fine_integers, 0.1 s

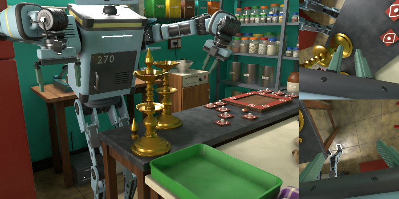R 477 -399 265, 0 0 -100, 0 -100 0, 110. L 517 251 253, -41 -14 -90, 85 30 -44, 25. Base. Camera 1362 -653 449, -79 55 -26, 57 82 -2
47661,-39858,26477,-31385,-1,-76,11000,51659,25114,25309,-16325,-23141,5266,2504,0,0,0

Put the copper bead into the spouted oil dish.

47683,-39831,26485,-31392,0,-68,11000,52288,30621,22554,-16500,-23874,4179,2504,0,10,1
